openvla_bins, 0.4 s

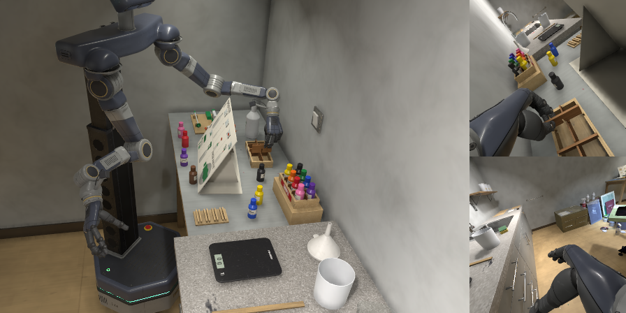R -381 263 1269, 68 71 16, -33 49 -81, 96, tips 15 -12 123, 21 106 124, 4 106 125, -13 107 122, -28 104 102. L 154 -55 1904, -16 84 52, -17 -54 82, 0, tips 15 -38 124, 24 -53 125, 7 -53 125, -10 -42 58, -21 -41 53. Base. Camera 1067, 6 -84 -54

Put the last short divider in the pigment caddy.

128 128 128 128 128 128 255 128 128 128 128 128 128 128 128 128 128 128 128 128 128 128 128 128 128 128 128 128 0 127 129 129 128 128 128 128 128 128 128 128 128 128 128 128 128 128 128
